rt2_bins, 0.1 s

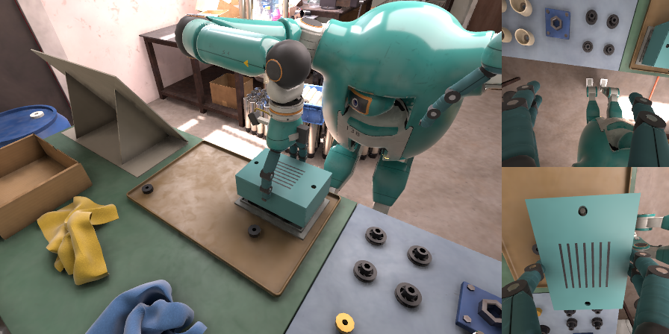R 476 -111 90, 0 -1 -100, -100 8 0, 111, tips 0 -64 146, 12 64 147, -12 64 147. L 394 180 241, 0 0 -100, 0 -100 0, 126, tips 0 75 145, 12 -74 147, -12 -74 147. Base. Camera 873 73 477, -64 -43 -64, -52 85 -5

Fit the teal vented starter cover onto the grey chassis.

0 128 128 127 128 128 128 60 128 128 128 128 128 128 128 128 128 128 128 128 128 128 128 0 128 128 128 128 128 128 128 128 128 128 128 128
